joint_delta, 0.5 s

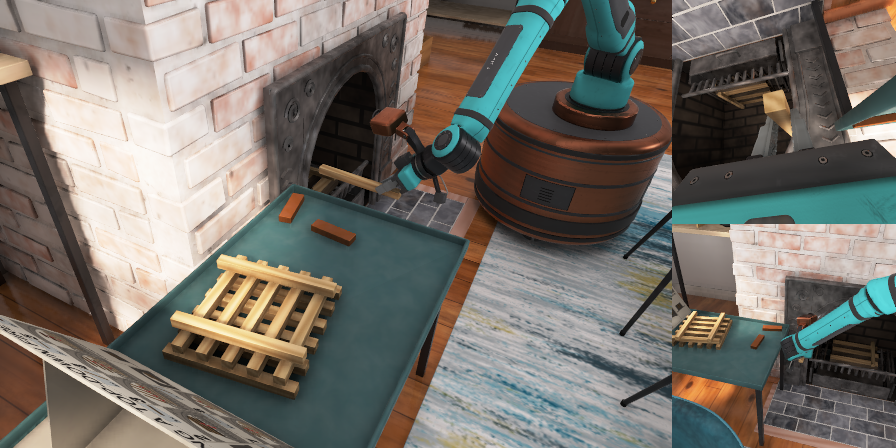R joints 59 49 89 -66 51 121, 393 -874 462, -51 -51 -69, 73 -68 -5, 19. Base. Camera 1340 -1245 1100, -77 20 -60, 23 97 3

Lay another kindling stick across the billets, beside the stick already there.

R579513570382437593491 B500500500
